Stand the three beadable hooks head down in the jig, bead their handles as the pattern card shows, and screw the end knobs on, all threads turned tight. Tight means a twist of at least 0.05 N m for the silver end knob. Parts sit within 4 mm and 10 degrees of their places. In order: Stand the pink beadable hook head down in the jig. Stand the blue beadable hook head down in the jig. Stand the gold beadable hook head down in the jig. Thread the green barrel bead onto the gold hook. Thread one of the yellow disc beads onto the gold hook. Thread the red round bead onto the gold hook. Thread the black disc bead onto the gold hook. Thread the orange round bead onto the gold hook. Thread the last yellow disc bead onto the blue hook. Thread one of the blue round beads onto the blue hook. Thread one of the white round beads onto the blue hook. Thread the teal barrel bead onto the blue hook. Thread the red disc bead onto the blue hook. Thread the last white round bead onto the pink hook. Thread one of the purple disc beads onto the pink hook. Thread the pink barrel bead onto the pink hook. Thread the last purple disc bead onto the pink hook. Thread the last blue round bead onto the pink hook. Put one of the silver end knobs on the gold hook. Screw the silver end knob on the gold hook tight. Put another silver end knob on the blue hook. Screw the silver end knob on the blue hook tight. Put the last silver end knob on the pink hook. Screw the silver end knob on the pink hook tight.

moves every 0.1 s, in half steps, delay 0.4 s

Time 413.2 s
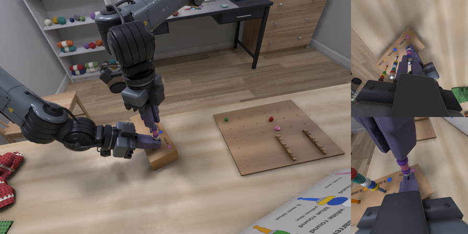C546 R477612330583552520524500403003e374518338 L476589330500600500447500416013e507526405

L500500500499606498500
L502500499500606500500
L500500500500606500500
L500500500499606498500
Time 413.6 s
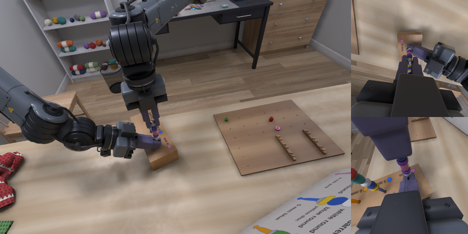C546 R477612330583553520524500403003e374518338 L477589330499600500402499482013e510526409

L500500500499604498500
L502500499500604500500
L500500500500606500500
L500500500499606498500
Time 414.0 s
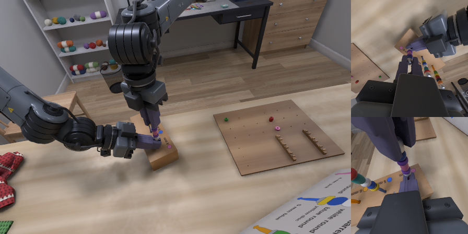C546 R477612330583552520524500403003e374518338 L477589330500600500420500560013e512526412

L500500500499606498500
L502500499500606500500
L500500500500606500500
L500500500500606500500
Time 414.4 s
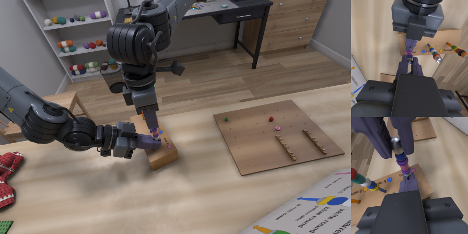C546 R477612330583552520524500403003e374518338 L477589330500600500488500599013e512526413

L500500500500606500500
L500500500500606500500e497500490
L500500500500606500500
L500500500500606500500
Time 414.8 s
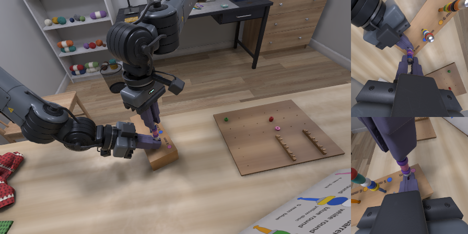C546 R477612330583552520524500403003e374518338 L477589330500600500565500576013e511526411

L500500500500606500500
L500500500500606500500
L500500500500606500500
L500500500500598500510
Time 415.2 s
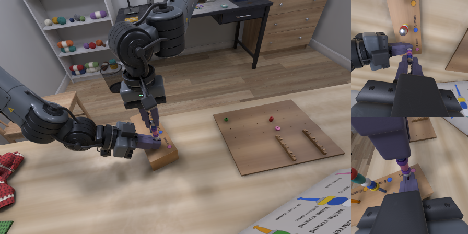C546 R477612330583552520524500403003e374518338 L476589330500600500600500505013e510526408

L500500500500560500509
hold
hold
hold
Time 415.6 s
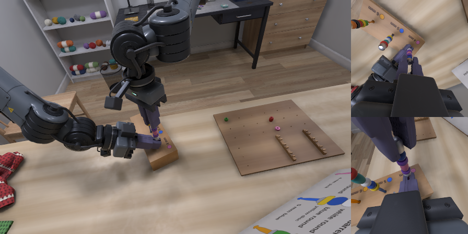C546 R477612330583552520524500403003e374518338 L476589330500600500571500430013e510526403

hold
L500500500500492500500
L500500500501456502500
L500500500501414502500
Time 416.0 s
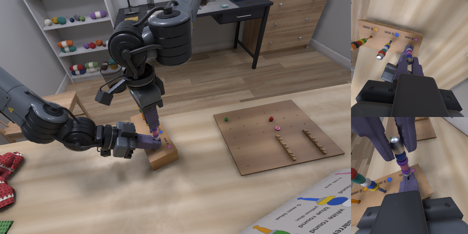C546 R477612330583552520524500403003e374518338 L477589330500600500550500413021e510526400

L500500500500396500500
L500500500500394500500
L502500499500394500500
L501500502500394500500
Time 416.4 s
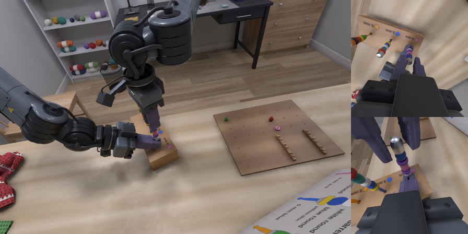C546 R477612330583552520524500403003e374518338 L477589330500600500562500422022e509526401

L500500500499394498500
L500500500499394498500
L500500500500394500500
L500500500500394500500
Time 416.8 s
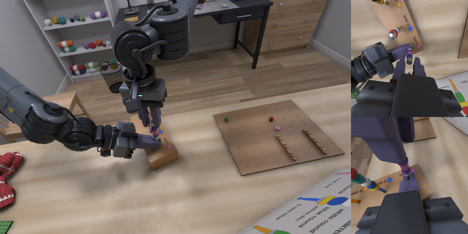C546 R477612330583552520524500403003e374518338 L477589330499600501600501492022e509526407

L500500500500396500500
L500500500500396500500
L500500500500394500500
L500500500500394500500
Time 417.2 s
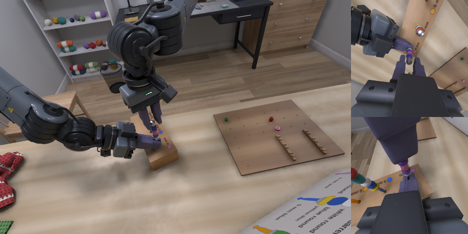C546 R477612330583552520524500403003e374518338 L477589330500600500574500567022e511526411

L500500500500394500500
L500500500500394500500
L500500500500394500500
L500500500502394499500
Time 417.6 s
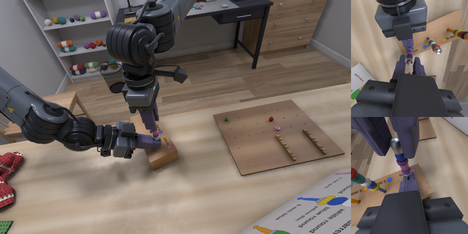C546 R477612330583552520524500403003e374518338 L477589330500600500501500600022e512526413

L500500500502396499500
L500500500500394500500e492500483
L500500500500394500500
L500500500500394500500
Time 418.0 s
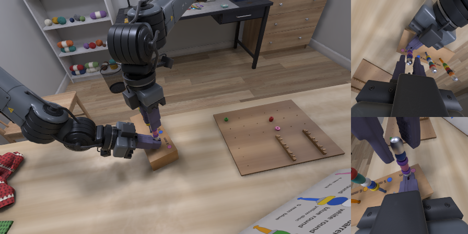C546 R477612330583552520524500403003e374518338 L476589330500600500428500569022e512526413

L502500499500394500500
L500500500500394500500
L498500501502394499500
L500500500502402499500
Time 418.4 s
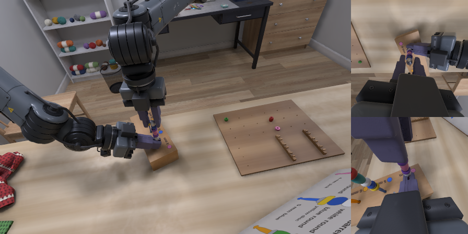C546 R477612330583552520524500403003e374518338 L476589330500600500400500494022e510526410

L500500497500440500500
L500500500
hold
L501500502500500500478
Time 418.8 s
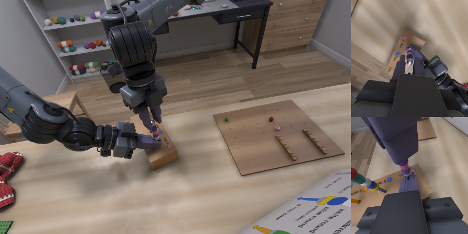C546 R477612330583552520524500403003e374518338 L477589330500600500436500423022e508526406

L500500500
hold
hold
hold
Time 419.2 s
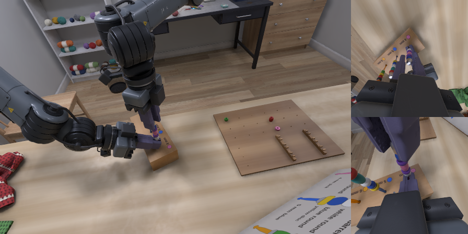C546 R477612330583552520524500403003e374518338 L477589330500600500459500409022e506526404

hold
hold
hold
L500500500500546500500
L500500500500592500500
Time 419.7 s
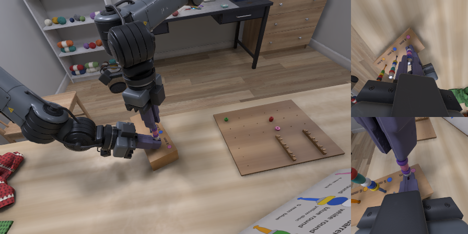C546 R477612330583552520524500403003e374518338 L477589330500600500459500409013e506526404

L501500502500606500500
L500500500500608500500
L500500500499608498500
L500500500499606498500
L500500500500606500500
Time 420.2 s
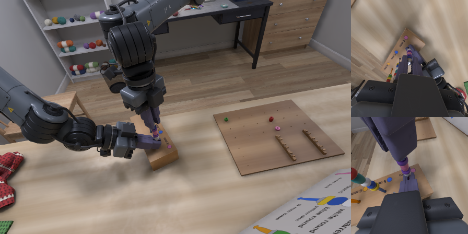C546 R477612330583553520524500403003e374518338 L477589330500600500431500428013e508526406

L500500500500606500500
L501500502500606500500
L501500502500606500500
L500500500500606500500
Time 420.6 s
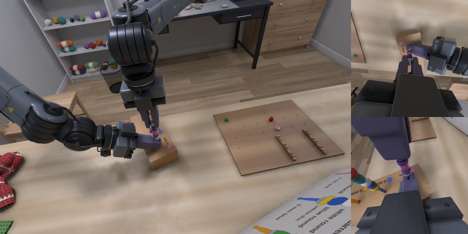C546 R477612330583553520524500403003e374518338 L476589330500600500400500502013e511526410

L500500500499606498500
L500500500499606498500
L503500500500606500500
L502500499500606500500
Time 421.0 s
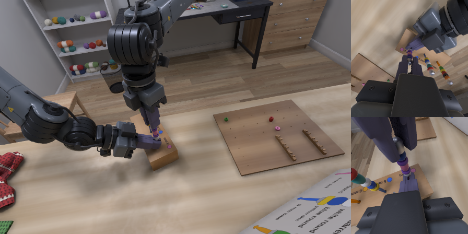C546 R477612330582553520524500403003e374518338 L476589330500600500433500574013e512526413

L502500499500606500500
L502500499500606500500
L500500500500604500500
L500500500499606498500e499500493
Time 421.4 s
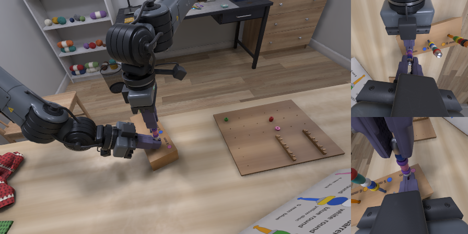C546 R477612330583553520524500403003e374518338 L476589330500600500509500600013e512526413

L500500500500606500500
L502500499500606500500
L502500499500606500500
L500500500500606500500
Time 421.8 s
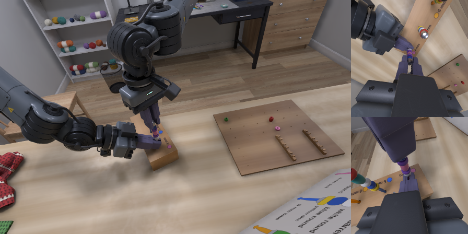C546 R477612330583553520524500403003e374518338 L476589330500600500579500562013e510526410

L500500500500606500500
L500500500500606500500
L500500500500598500510
L500500500500560500509
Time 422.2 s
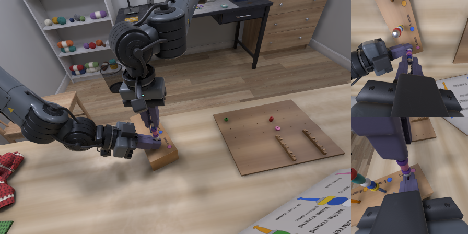C546 R477612330583552520524500403003e374518338 L477589330500600500599500484013e510526407

hold
L500500500
L500500500500500500500
hold
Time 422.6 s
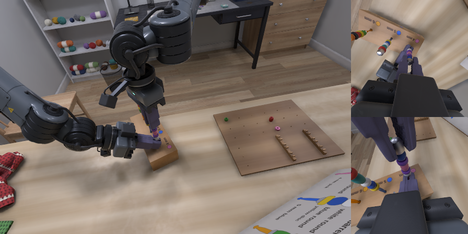C546 R477612330583552520524500403003e374518338 L477589330500600500557500418013e510526401

L500500500500492500500
L500500500501454502500
L500500500501414502500
L500500500500396500500
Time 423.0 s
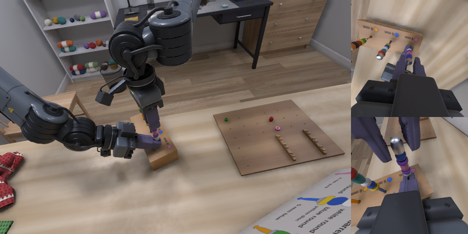C546 R477612330583552520524500403003e374518338 L477589330500600500550500413022e510526400

L500500500499392498500
L500500500500394500500
L500500500500394500500
L500500500500394500500
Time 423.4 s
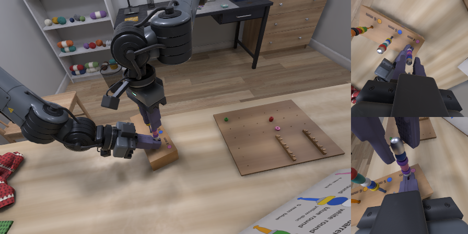C546 R477612330583552520524500403003e374518338 L477589330499600500576501435022e509526403

L500500500500396500500
L500500500500396500500
L500500500499394498500
L500500500499394498500
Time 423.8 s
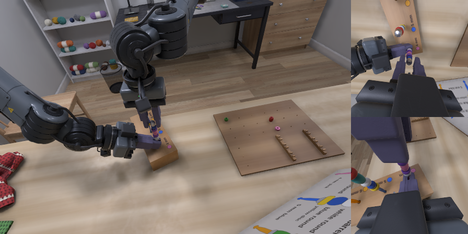C546 R477612330583552520524500403003e374518338 L477589330500600500599500512022e510526408

L500500500500394500500
L500500500500394500500
L500500500500394500500
L500500500500394500500
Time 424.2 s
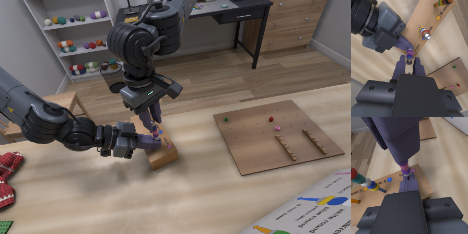C546 R477612330583552520524500403003e374518338 L477589330500600500559500581022e511526412

L500500500500394500500
L500500500500394500500
L500500500500394500500
L500500500500394500500
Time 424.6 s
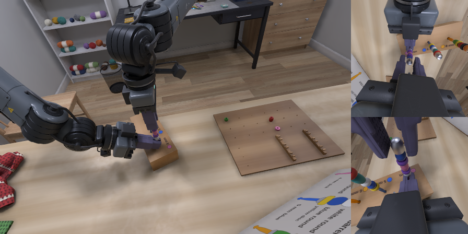C546 R477612330583552520524500403003e374518338 L477589330500600500481500598022e512526413

L500500500500394500500e491500482
L500500500500394500500
L500500500500394500500
L501500502503396500500
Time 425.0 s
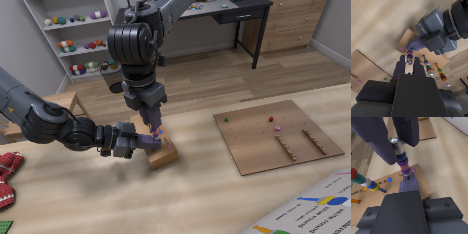C546 R477612330583552520524500403003e374518338 L477589330500600500415500553022e512526412

L500498500503394500500
L499500498500394500500
L500500500499402498500
L500500500502440499500
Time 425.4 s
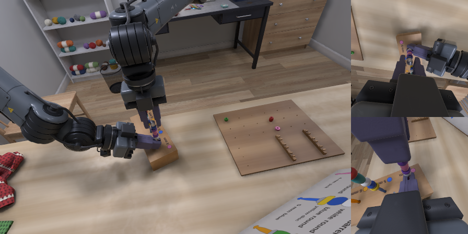C546 R477612330583552520524500403003e374518338 L477590330500600500403500474022e510526409

hold
L500500500500498500500
L500500503500500500478
hold
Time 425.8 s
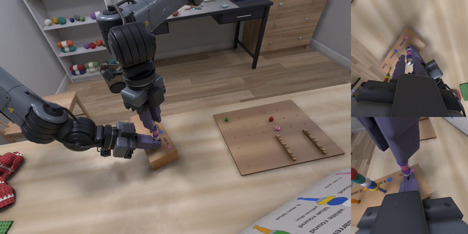C546 R477612330583552520524500403003e374518338 L476589330500600500451500413022e506526405

hold
hold
hold
hold
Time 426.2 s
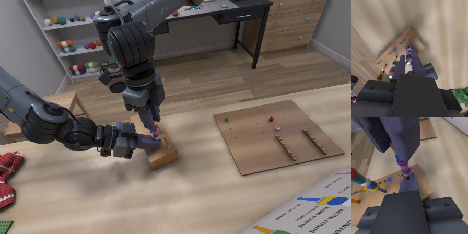C546 R477612330583552520524500403003e374518338 L476589330500600500459500409022e506526404

hold
hold
L500500500500546500500
L500500500500592500500
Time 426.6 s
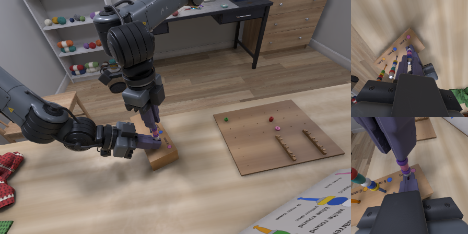C546 R477612330583552520524500403003e374518338 L477589330500600500459500409013e506526404

L500500500500606500500
L500500500500606500500
L500500500498606501500
L500500500498608501500
L500500500500608500500
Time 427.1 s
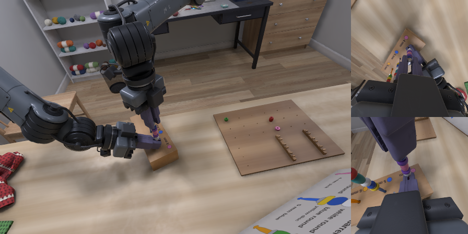C546 R477612330583553520524500403003e374518338 L477589330500600500431500428013e508526406

L500500500500606500500
L500500500500606500500
L500500500500606500500
L500500500500606500500
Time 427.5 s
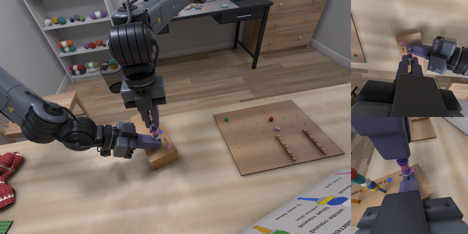C546 R477612330583553520524500403003e374518338 L477589330500600500400500502013e511526410

L500500500500606500500
L500500500500606500500
L500500500500604500500
L500500500500604500500
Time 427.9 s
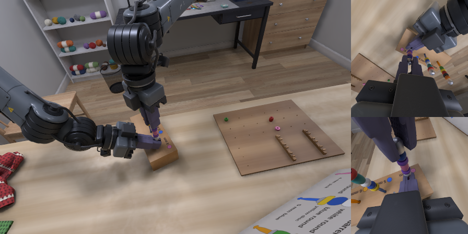C546 R477612330583553520524500403003e374518338 L477589330500600500433500575013e512526412

L500500500500606500500
L500500500500608500500
L500500500500606500500
L500500500500606500500
